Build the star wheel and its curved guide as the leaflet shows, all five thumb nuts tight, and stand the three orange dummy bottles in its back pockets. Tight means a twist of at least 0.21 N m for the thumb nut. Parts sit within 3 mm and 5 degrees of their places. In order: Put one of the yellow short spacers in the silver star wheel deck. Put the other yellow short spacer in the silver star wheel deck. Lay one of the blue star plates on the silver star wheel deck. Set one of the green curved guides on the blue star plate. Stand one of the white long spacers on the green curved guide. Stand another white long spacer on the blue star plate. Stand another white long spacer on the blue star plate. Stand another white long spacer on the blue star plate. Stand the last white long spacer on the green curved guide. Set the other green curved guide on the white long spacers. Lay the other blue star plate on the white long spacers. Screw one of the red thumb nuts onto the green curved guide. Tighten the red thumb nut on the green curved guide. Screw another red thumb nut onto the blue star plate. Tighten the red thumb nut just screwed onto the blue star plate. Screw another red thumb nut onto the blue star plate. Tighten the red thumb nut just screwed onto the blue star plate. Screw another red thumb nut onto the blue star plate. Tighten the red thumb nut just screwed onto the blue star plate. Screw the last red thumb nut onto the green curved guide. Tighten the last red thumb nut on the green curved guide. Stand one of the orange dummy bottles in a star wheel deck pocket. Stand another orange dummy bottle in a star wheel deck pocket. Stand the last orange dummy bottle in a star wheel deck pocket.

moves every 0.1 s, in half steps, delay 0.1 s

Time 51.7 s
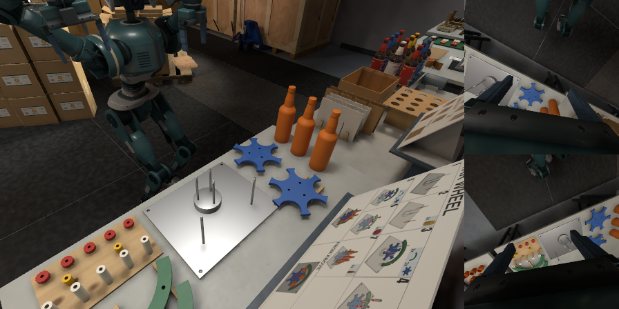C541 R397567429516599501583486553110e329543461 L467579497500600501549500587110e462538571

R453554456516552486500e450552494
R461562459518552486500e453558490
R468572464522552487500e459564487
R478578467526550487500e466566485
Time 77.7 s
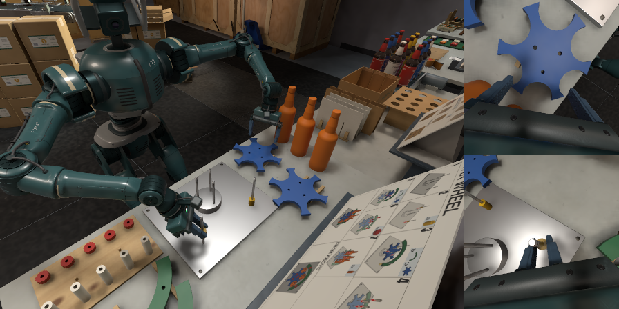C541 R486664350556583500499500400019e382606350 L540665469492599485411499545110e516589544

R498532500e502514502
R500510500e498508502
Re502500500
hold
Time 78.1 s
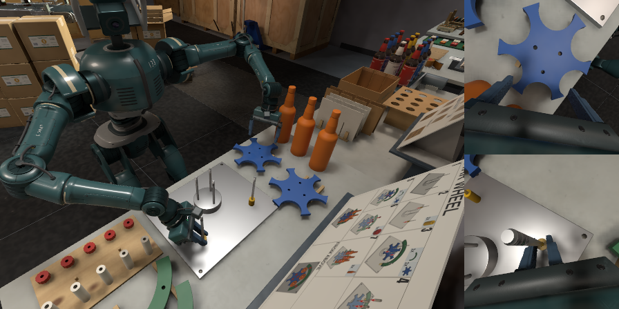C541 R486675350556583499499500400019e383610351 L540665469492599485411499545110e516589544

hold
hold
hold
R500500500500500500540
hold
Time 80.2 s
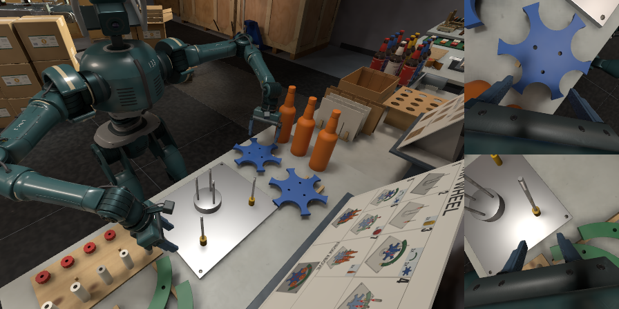C541 R463659340542589516537499407059e368602349 L540666469492599485411499545110e516589544

R438476464494464511500
R438478462494464511500
R437480459492464511500
R435480459491464509500
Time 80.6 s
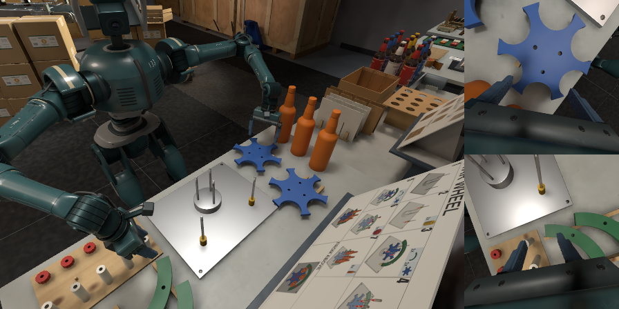C541 R449654332530593522560500420059e364600349 L540666469492599485411499545110e516589544

R437486459491464509500
R439494458491464509500
R454500468493472507500
R478502485497486504500
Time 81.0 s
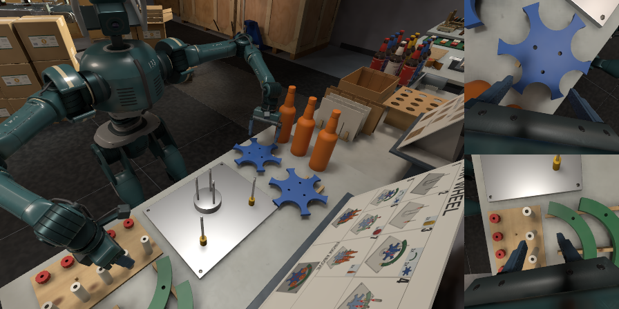C541 R436651324518596522579499439059e361599350 L540666469492599485411499545110e516589544

hold
hold
R500500500
L500510498
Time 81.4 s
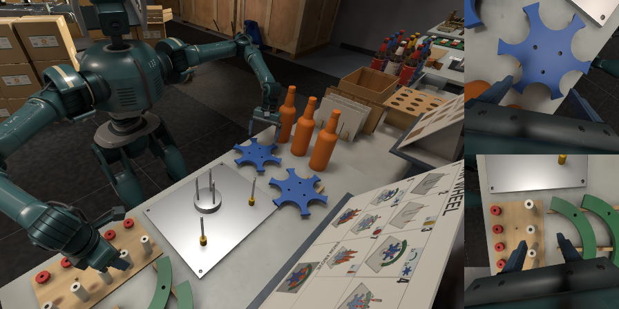C541 R434652323516596522581500442059e361599350 L540666469492599485411499545110e516589544

L500528498
L499542496
L497548494
L497542494
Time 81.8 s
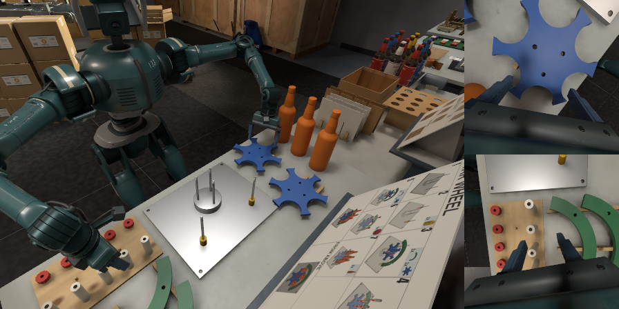C541 R434652323516596522581500442059e361598350 L540672468492599485411499545110e517591542

L497530496
L498518498
hold
hold
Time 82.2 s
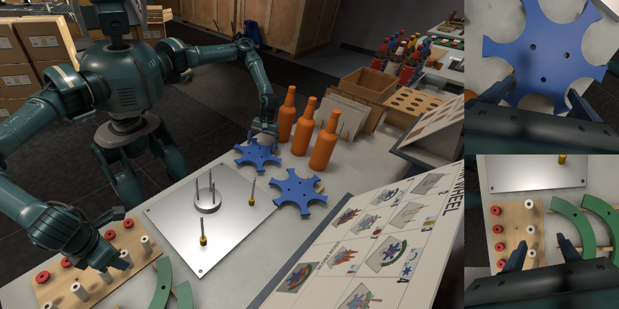C541 R434652323516596522581500442059e361598350 L539678467492599485411499545110e518593540

hold
L500498500500500500460
L500500500500500500460
L500500500500500500460
L500500500500500500460
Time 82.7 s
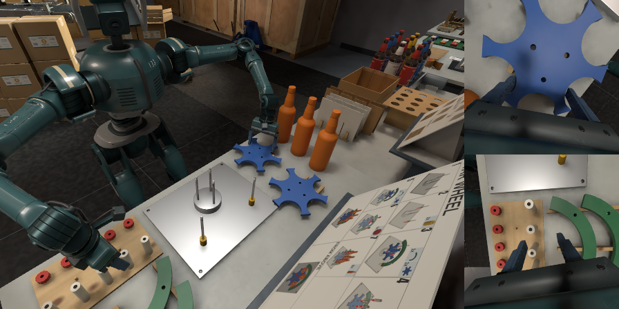C541 R434652323516596522581500442059e361598350 L539678467492599485411499545101e518593540

L500500500500500500490
L500500500500500500490
L500494500500500500490
L500480500
L500462498
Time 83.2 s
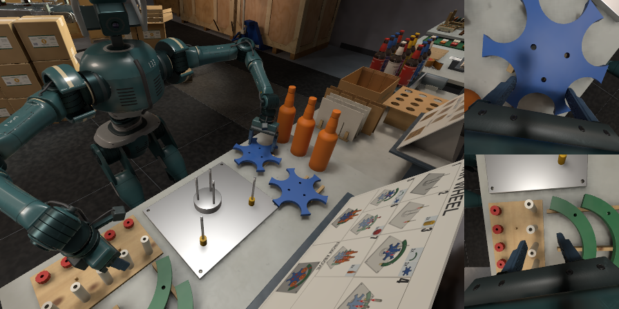C541 R434652323516596522581500442059e361598350 L539677468492599485411499545098e518593540

L499448496498498500500
L493434491500496500500e495476507
L484426480500496500500e496470503
L472422464500496500500e499468492
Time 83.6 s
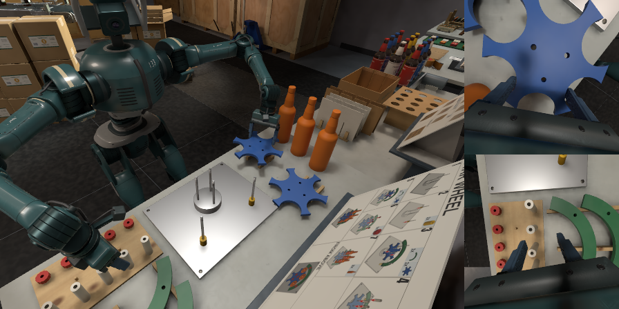C541 R434652323516596522581500442059e361598350 L538665466493599485410500543098e517590542

L460424450500494500500
L450428437500494502500
L443438426498494502500
L440450420498494500500
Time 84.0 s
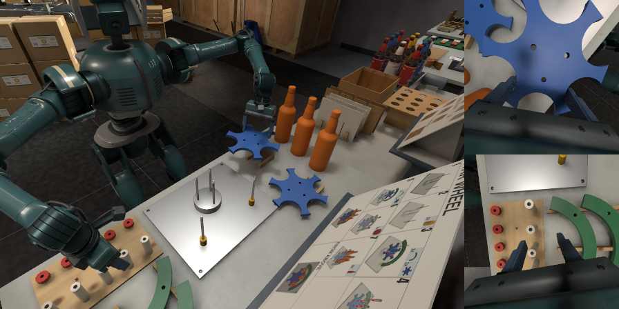C541 R434652323516596522581500442059e361598350 L529649455493599485408500539098e518583537

L436460419500496500500e507464430
L434466417500496500500e504464424
L432470415498494500500e499466417
L433478413498494502500
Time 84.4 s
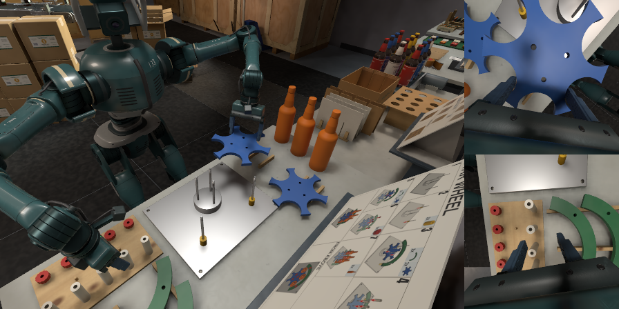C541 R434652323516596522581500442059e361598350 L515641437494599485406500535098e519576522

L431482412498494502500
L432488415498494500500
L434492417498496500500
L440496422498496500500e475486416
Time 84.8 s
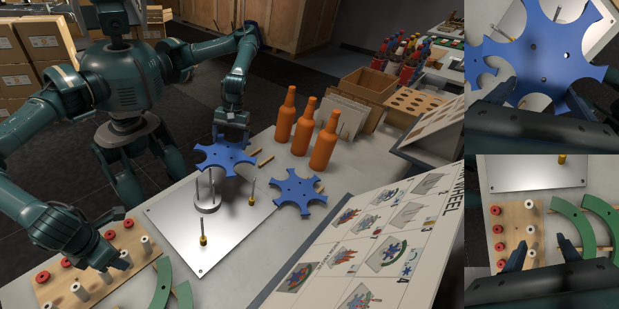C541 R434652323516596522581500442059e361598350 L502638421495599485405500531098e517571502

L447500431498496500500
L455504444498496500500
L463510457
L478510471
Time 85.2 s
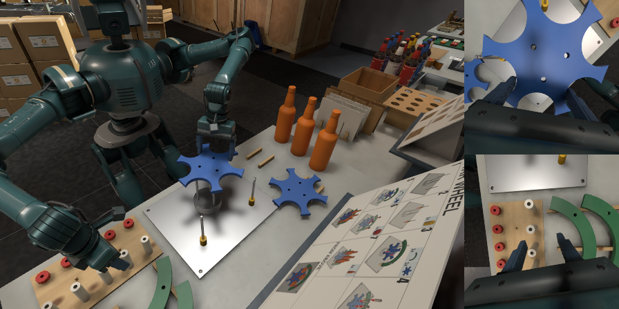C541 R434652323516596522581500442059e361598350 L489639405496599485404500528098e512569486

L490504487
hold
hold
hold
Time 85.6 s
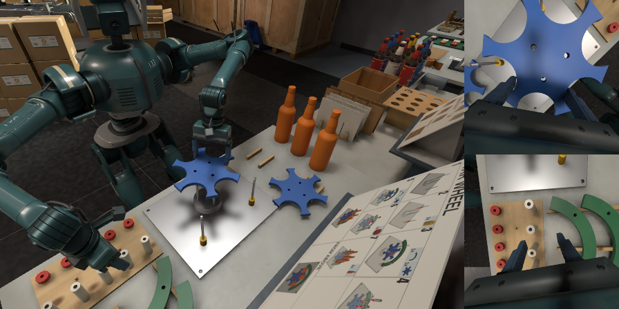C541 R434652323516596522581500442059e361598350 L487640402496599484404500528098e510570481

hold
L502508500498498502500
L502516500
L502518502
L500514500
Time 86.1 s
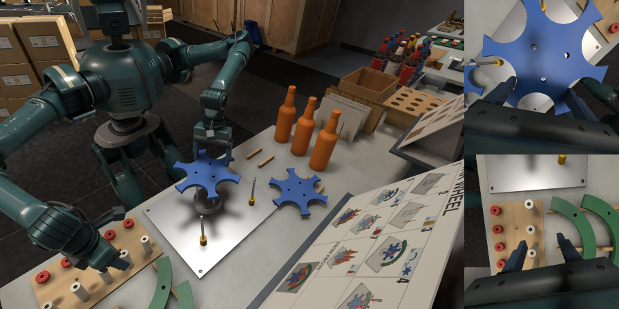C541 R434652323516596522581500442059e361598350 L487643402495599484404500527098e511571482

L500514500
L500516500
L500512500
hold
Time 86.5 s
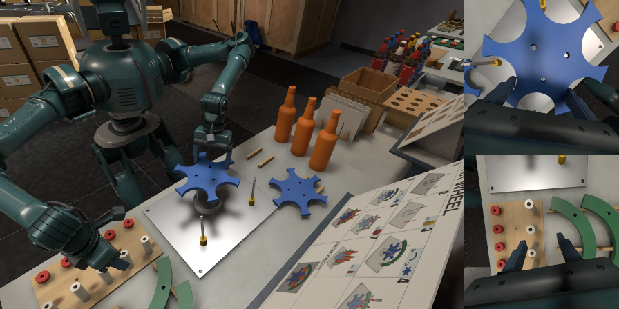C541 R434652323516596522581500442059e361598350 L487646402495599484404500527098e511572481

L500498500
hold
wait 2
L500514500
L500532500
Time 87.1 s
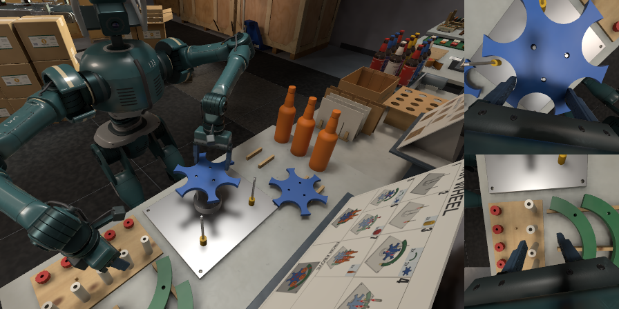C541 R434652323516596522581500442059e361598350 L487646402495599484404500527098e511573481

L500548500
L500560500
L500580500e500532482
L500564498e498526482
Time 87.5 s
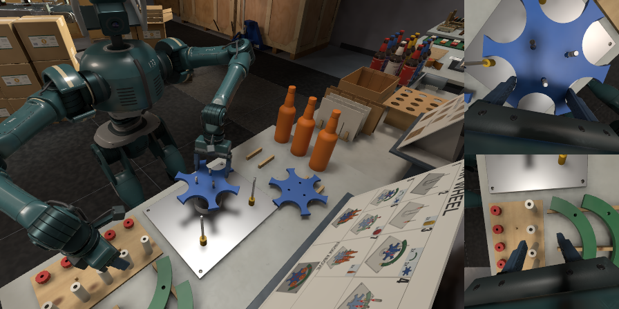C541 R434652323516596522581500442059e361598350 L487658402495599484404499527098e512577480

L500558500
L502558500
L500544500
L500524500
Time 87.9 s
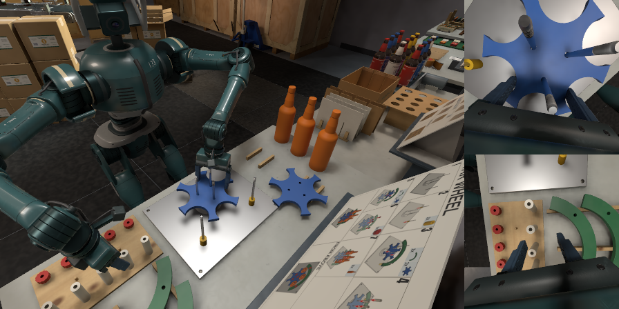C541 R434652323516596522581500442059e361598350 L487671402495599484404499528098e512584476

L500510500
hold
hold
L500500500500500500512
hold
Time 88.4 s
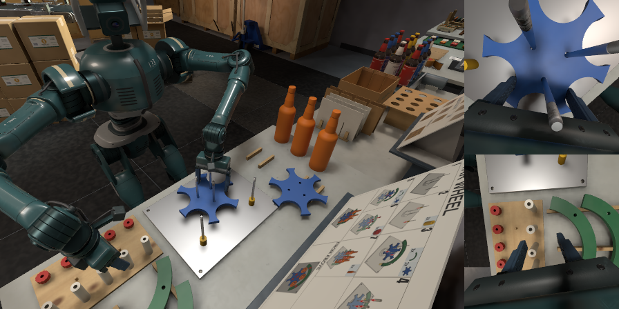C541 R434652323516596522581500442059e361598350 L487673402495598483404500527098e512586476

hold
hold
L500496500
L500474500
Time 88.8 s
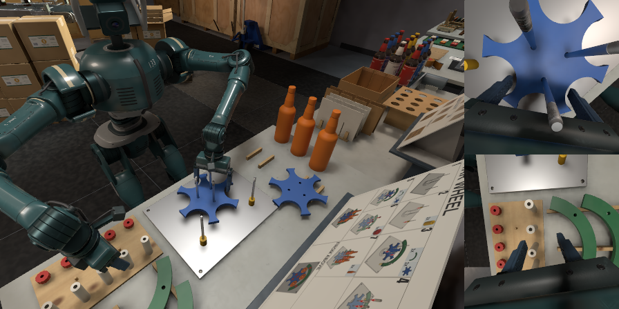C541 R434652323516596522581500442059e361598350 L487673402495598483404500527110e512586476

L505452507500496500500
L528454530496486499500
L554468553494476501500
L568484567492472501500e527476586
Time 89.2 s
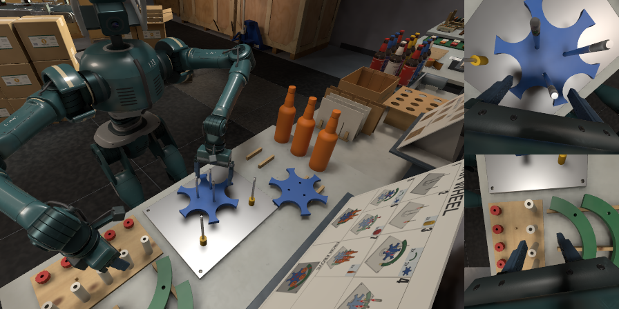C541 R434652323516596522581500442059e361598350 L488666403496598483403500525110e513581480

L569492572492472499500
L569496572492472497500
L571500572492470497500
L572504570492470497500e514514593
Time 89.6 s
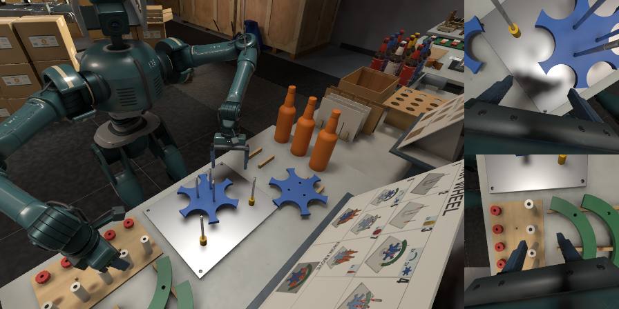C541 R434652323516596522581500442059e361598350 L504663420501597476400502502110e519577500

L571504572492472497500e510526596
L571506572492472497500e504532595
L571506572493470495500e498538595
L571506572495470495500e491528584
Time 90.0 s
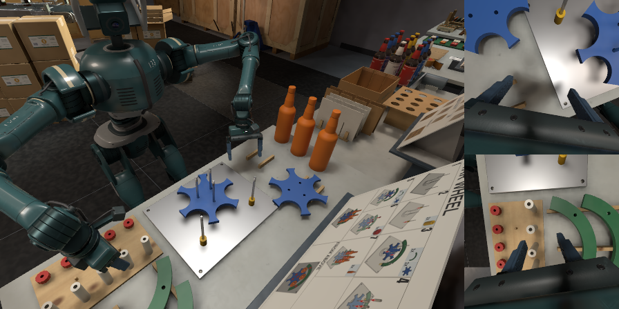C541 R434652323516596522581500442059e361598350 L520664435509595470402503480110e521582520

Re498494500 L573510574495472495500
L571510572493472493500e482528574
L569514572495470493500e481536570
L564520565495472495500e481526556
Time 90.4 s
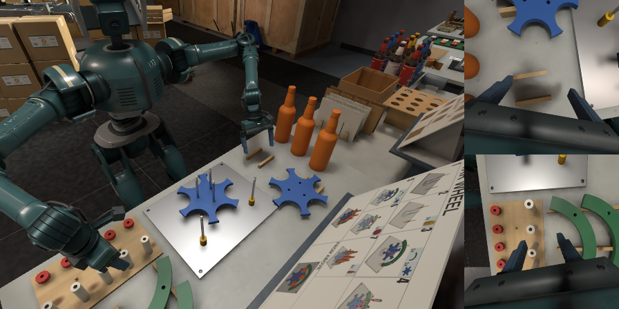C541 R434652323516596522581500442059e361598350 L536665450520593469409505459110e518588538

L556520554497478496500
L532514532499488496500
hold
hold
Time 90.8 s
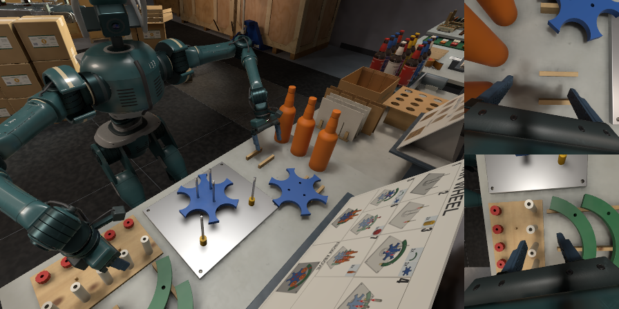C541 R434652323516596522581500442059e361598350 L547669462528591470417507445110e515593547

hold
B503499500
B514495500
L502500498500498500500 B528489500
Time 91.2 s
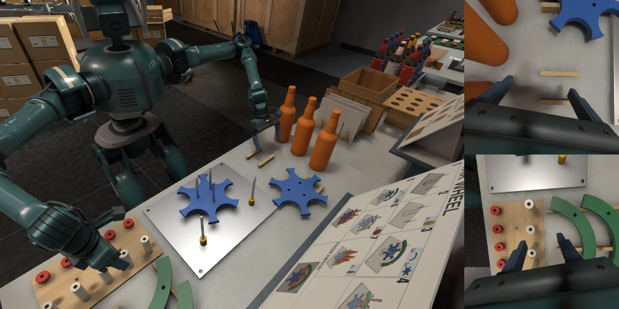C541 R434651323516596522581500442059e361598349 L547669462528591470417507445110e515593547

B541484500
B550481500
B553481500
B549482500
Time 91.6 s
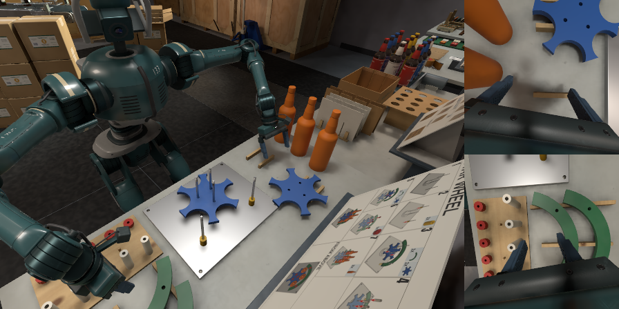C541 R442652308516596522581500442059e369598334 L555669446528591470417507444110e523593532

B541484500
B529489500
L498498502 B514495500
hold
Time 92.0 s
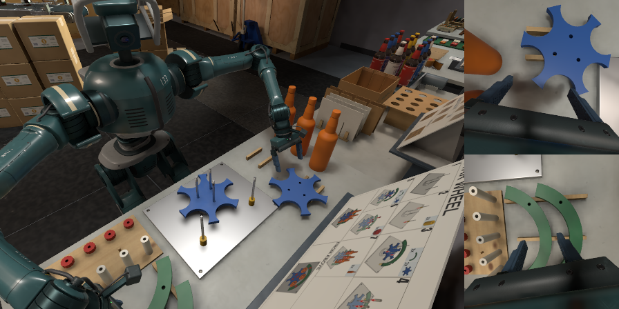C541 R452652290516596523581500442059e379598317 L565669429528591470417507444110e533592514

hold
hold
hold
hold
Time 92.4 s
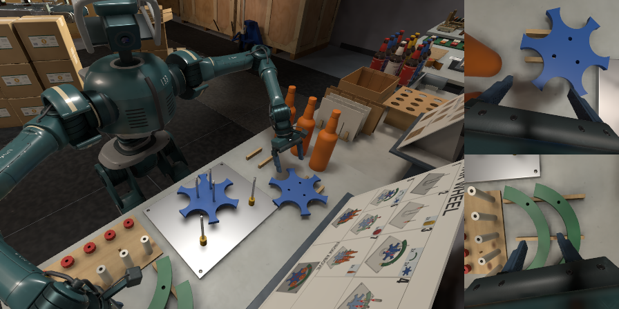C541 R452652290516596522581500442059e379598317 L565669429528591470417507444110e533593514

hold
R500526500
R498554500
R498570500
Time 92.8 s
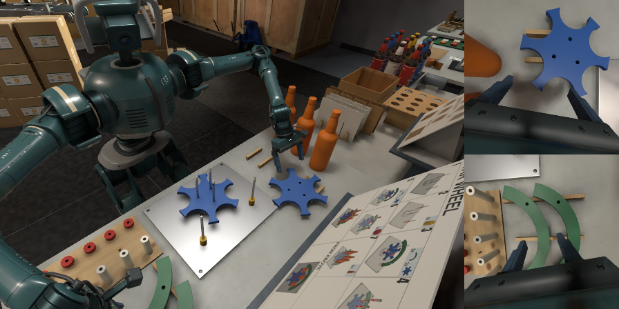C541 R452653290516596522581500442059e379599317 L565669429528591470417507444110e533592514

R498572500
R501562504
R505550509498502498500
R507546511
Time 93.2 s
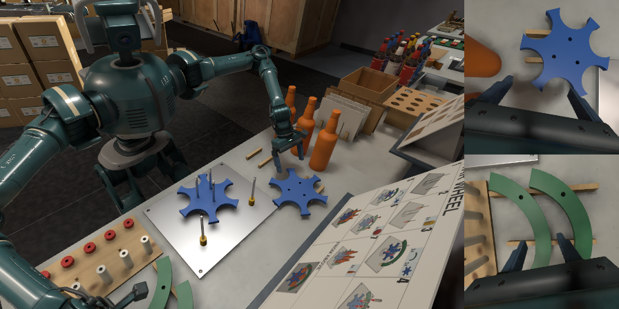C541 R452668290516596522581500442059e380604317 L565669429528591470417507444110e533593514

R507544511
R507534507
R503524504
R502512502
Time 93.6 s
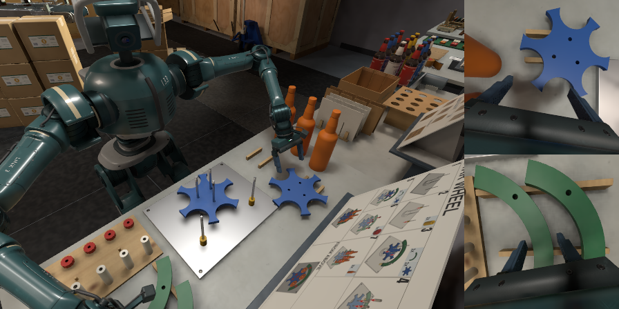C541 R453677292517596522581499441059e381607317 L565669429528591470417507444110e533593514

hold
hold
R500500500500500500460
R500500500500500500460
R500500500500500500460
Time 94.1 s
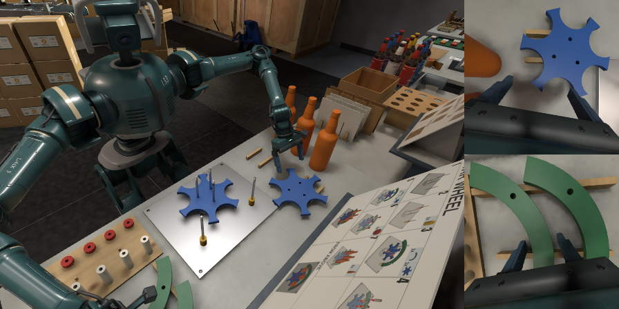C541 R454679292517596522581499441059e381608317 L565669429528591470417507444110e533593514

R500500500500500500460
R500500500500500500460
R500500500500500500490
R500498500500500500490
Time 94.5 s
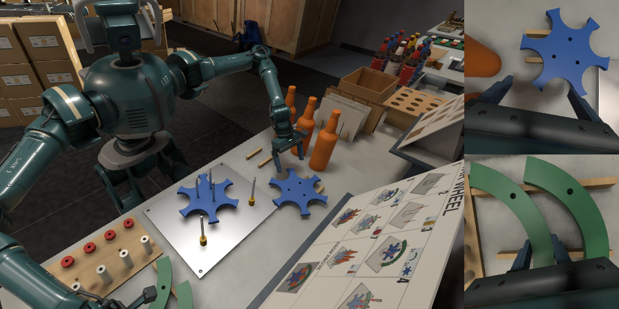C541 R454679292517596522581499441038e381608317 L565669429528591470417507444110e533593514

R500486500500500500490
R500472500
R500456500
R500444500
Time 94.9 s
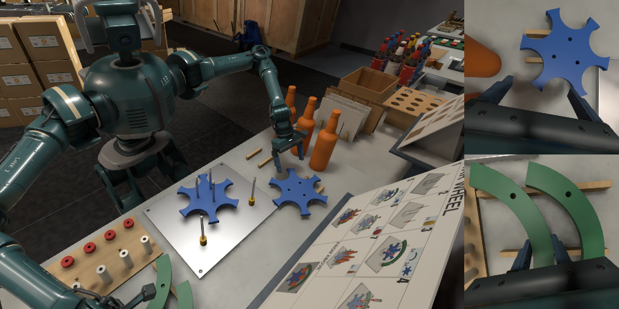C541 R454676293517596522581499441037e380607317 L565669429528591470417507444110e533593514

R502432502
R507420509
R519414523e504464497
R533416539502500502500
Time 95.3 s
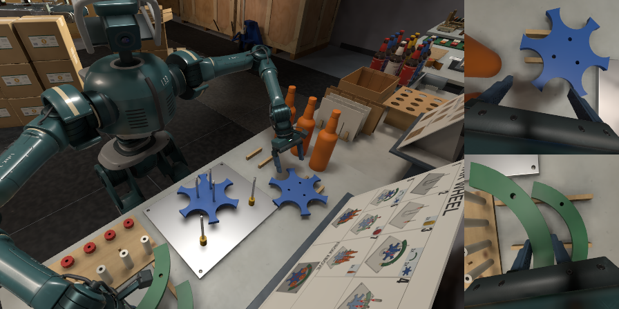C541 R455660294517596521581499441037e379603317 L565669429528591470417507444110e533593514

R545426554
R556438566
R561450573
R565462577
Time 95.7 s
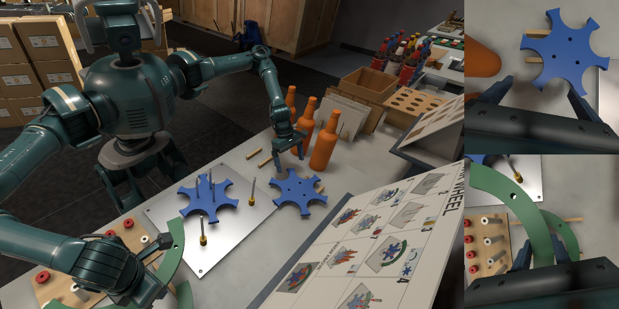C541 R465645306517596522580500441037e383596316 L565669429528591470417507444110e533593514

R568470579
R570476582
R568480581e564486506
R568484581e563482510
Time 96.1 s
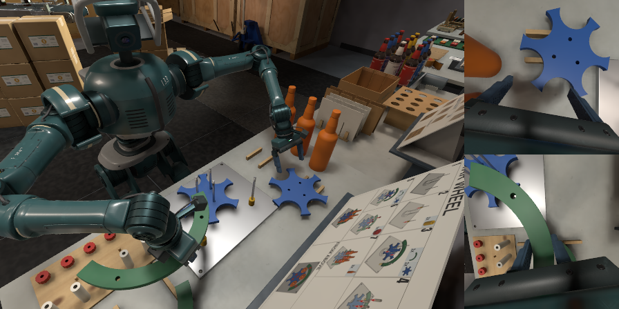C541 R480639323516596522580500441037e395594317 L565669429528591470417507444110e533593514

R570490582
R570494582
R570494582
R568498581
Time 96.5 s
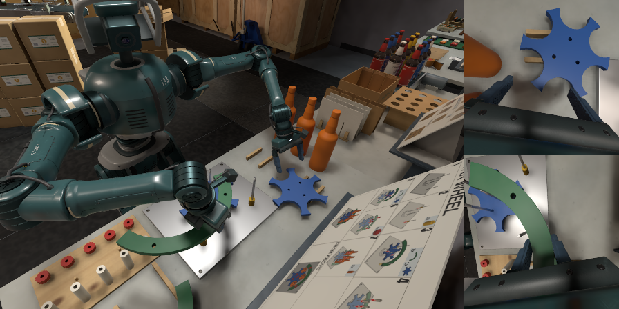C541 R495637341516596522580500441037e410591320 L565669429528591470417507444110e533593514

R566502579
R565506575
R558508568
R549510559
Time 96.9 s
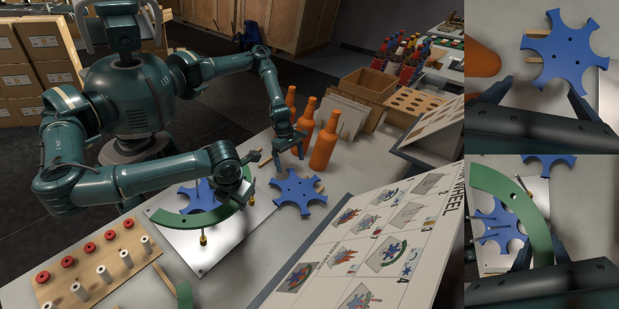C541 R508637356516596522581500441037e426591326 L565669429528591470417507444110e533593514

R538512545
R528514534
R516510520
hold
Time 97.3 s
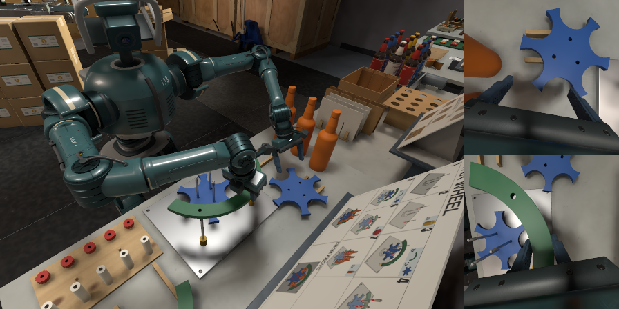C541 R517640366516596522581500441037e436592333 L565669429528591470417507444110e533593514

hold
hold
hold
R498508500
R498518500500500502500
